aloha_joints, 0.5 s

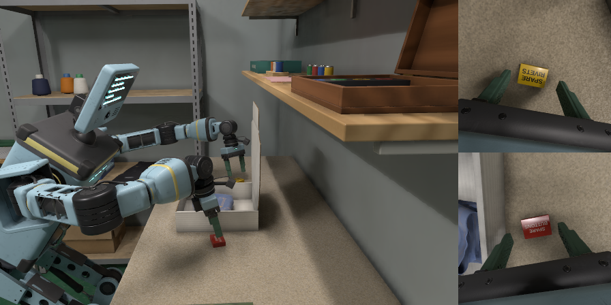R joints 136 41 -92 93 -91 82 -142, 614 -206 56, 23 7 -97, 26 -97 -1, 76. L joints 131 38 -85 57 96 -86 -28, 701 320 57, 16 -18 -97, -74 -67 0, 78. Torso joints 255. Base. Camera 650 -1147 561, 1 96 -27, 100 -2 -1
[2.281, 0.658, -1.491, 1.001, 1.671, -1.493, -0.486, 0.71, 2.371, 0.709, -1.613, 1.629, -1.583, 1.439, -2.474, 0.69, 0.255, 0.000, 0.000, 0.000]

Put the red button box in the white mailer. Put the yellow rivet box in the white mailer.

[2.223, 0.665, -1.488, 1.015, 1.651, -1.442, -0.488, 0.68, 2.317, 0.711, -1.630, 1.634, -1.628, 1.388, -2.467, 0.64, 0.255, 0.000, 0.000, 0.000]
